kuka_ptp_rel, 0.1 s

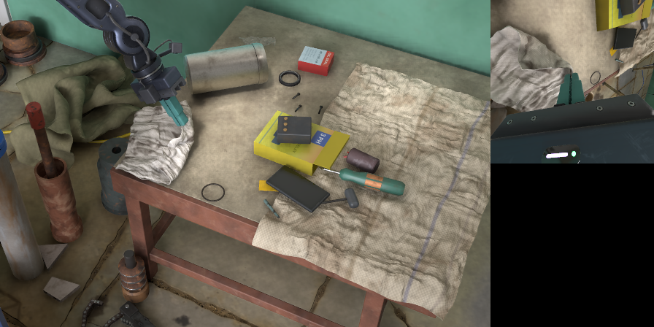R joints -47 87 -42 94 44 16 -26, 838 -20 85, 20 -49 -85, 31 -79 53, 2. Camera 172 -1022 1246, 44 51 -74, 76 -65 0

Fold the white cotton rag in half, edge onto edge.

GRIP(1.6)
